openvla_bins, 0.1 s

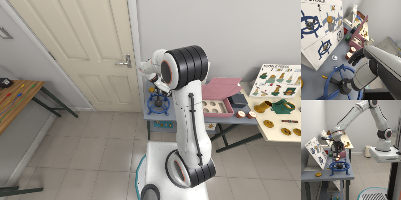R 109 -52 883, 2 57 82, 99 8 -7, 67, tips 21 22 176, 34 110 178, 9 111 178, -14 57 94, -30 55 85. Base. Camera 829, 0 -58 -81

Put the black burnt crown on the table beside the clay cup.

120 135 126 128 126 126 126 128 128 128 128 128 128 128 128 128 128 128 128 128 128 128 128 128 128
